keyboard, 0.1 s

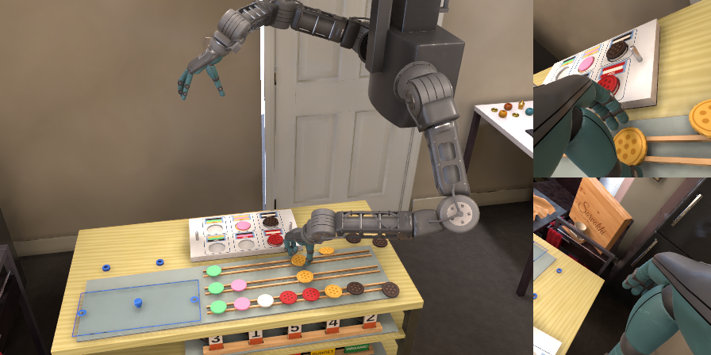R -197 607 1420, 0 100 0, -99 0 -16, 96, tips 15 -12 123, 21 106 124, 4 106 125, -13 107 122. L 97 1062 1199, 0 100 0, 64 0 -77, 54, tips 15 -12 124, 24 -81 125, 6 -81 125, -10 -40 66. Base. Camera 1095, 0 54 84, 100 1 0

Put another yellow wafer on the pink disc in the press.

L> f2 x11
